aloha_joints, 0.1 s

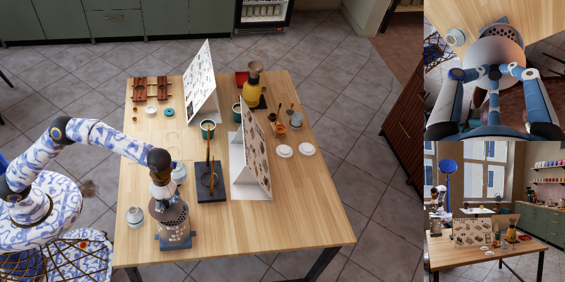R joints -17 42 -50 67 31 84 25, 596 -91 1049, -1 0 -100, 60 -80 0, 19, tips 0 -17 145, 16 9 145, -15 9 145. Torso joints 510. Base. Camera 687 -707 2106, 7 64 -76, 100 -8 2
[-0.301, 0.740, -0.879, 1.166, 0.545, 1.469, 0.439, 0.14, 0.000, -0.017, 0.145, 0.016, 0.009, 0.145, -0.015, 0.009, 0.145, 0.510, 0.000, 0.000, 0.000]

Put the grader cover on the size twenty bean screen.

[-0.293, 0.765, -0.860, 1.184, 0.562, 1.417, 0.434, 0.03, 0.001, 0.002, 0.135, -0.013, -0.005, 0.125, 0.013, -0.005, 0.124, 0.510, 0.000, 0.000, 0.000]
